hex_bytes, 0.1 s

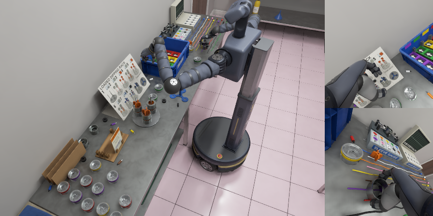R 349 1282 1958, 1 100 0, -65 1 76, 56, tips 15 11 124, 24 82 126, 6 82 125, -9 40 60, -21 40 54. L -127 994 1355, 5 100 8, 86 0 -51, 40, tips 15 -19 125, 23 -74 125, 6 -75 125, -10 -40 66, -21 -40 59. Base. Camera 1305, -3 74 67, 100 4 0

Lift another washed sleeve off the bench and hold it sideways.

8038037567FF8148009108008008008008008008008008008008008008008008008437E57FF7C38807EC4C68008647FA80079F7FC80079B7FB800800800800800800800800800
